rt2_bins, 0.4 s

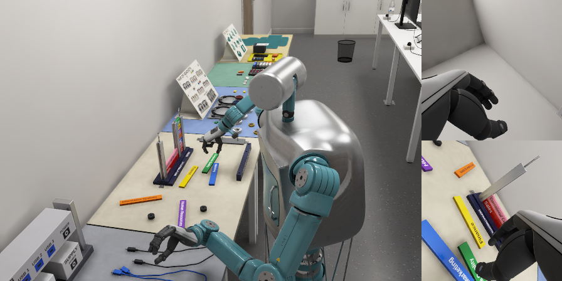R 284 -498 117, 0 -18 -98, 99 -15 3, 22, tips 15 21 124, 15 72 125, 6 44 74. L 542 236 221, 70 70 -17, -13 -12 -98, 32, tips 14 -23 125, 21 -70 125, 4 -70 125. Base. Camera 445 1057 1005, -9 -88 -47, -99 13 -6

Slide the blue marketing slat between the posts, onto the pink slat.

0 125 143 84 160 126 107 196 128 128 128 128 128 128 128 128 128 128 128 128 128 128 128 170 128 128 128 128 128 128 128 128 128 128 128 128
